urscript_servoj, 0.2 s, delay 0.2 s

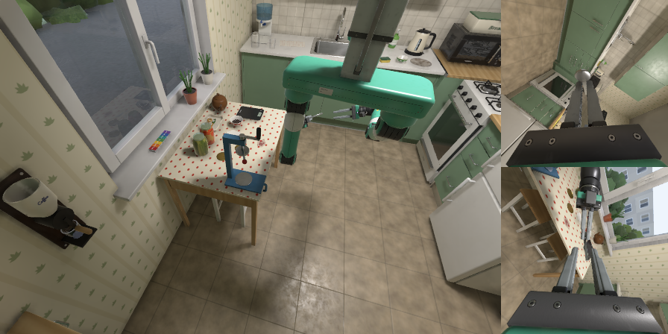R joints -1 42 57 -109 102 -150, 425 32 318, -17 92 -35, 37 39 85, 24. L joints 11 -16 121 38 -41 -92, 408 182 261, 93 -22 -30, 37 52 77, 8. Torso joints 359. Base. Camera -904 7 1174, 60 29 -75, 43 -90 0
servoj([-0.0159, 0.7332, 0.9887, -1.9093, 1.7745, -2.6125]) # right
rq_move(177) # right
servoj([0.1965, -0.2740, 2.1121, 0.6583, -0.7107, -1.6011]) # left
rq_move(230) # left
set_torso([0.359])
set_base([0.000, 0.000, 0.0000])

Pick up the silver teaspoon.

servoj([-0.1006, 0.7205, 0.9849, -1.9200, 1.6838, -2.6161]) # right
servoj([0.0957, -0.3213, 2.2127, 0.7190, -0.6985, -1.7601]) # left
rq_move(255) # left
set_base([0.000, 0.000, -0.0001])
